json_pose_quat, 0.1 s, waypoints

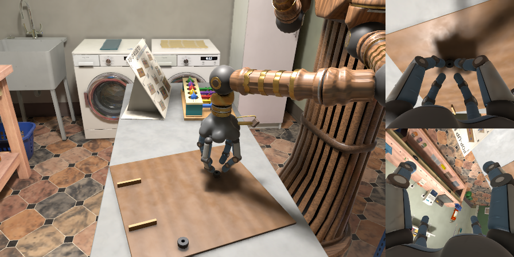R 773 -204 614, 57 3 -82, -1 100 3, 195, tips 0 -110 179, 109 0 179, 0 109 179, -109 0 179. L 604 315 61, 0 0 -100, -60 80 0, 39, tips 0 30 179, 29 0 179, 0 -29 179, -29 0 179. Base. Camera 897 1077 611, -23 -85 -46, -97 25 3
{"right": {"position": [0.773, -0.204, 0.614], "rotation": [0.300, 0.001, 0.954, 0.016], "gripper": 0.195, "thumb": [0.000, -0.110, 0.179], "index": [0.109, 0.000, 0.179], "middle": [0.000, 0.109, 0.179], "ring": [-0.109, 0.000, 0.179]}, "left": {"position": [0.604, 0.315, 0.061], "rotation": [0.000, 0.318, -0.948, 0.001], "gripper": 0.039, "thumb": [0.000, 0.030, 0.179], "index": [0.029, 0.000, 0.179], "middle": [0.000, -0.029, 0.179], "ring": [-0.029, 0.000, 0.179]}, "base": [0.000, 0.000, 0.000]}

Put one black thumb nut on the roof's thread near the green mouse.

{"right": {"rotation": [0.294, 0.000, 0.956, 0.014]}, "left": {"position": [0.604, 0.315, 0.059], "gripper": 0.038, "thumb": [0.000, 0.029, 0.179], "ring": [-0.030, 0.000, 0.179]}, "base": [0.000, 0.000, -0.001]}
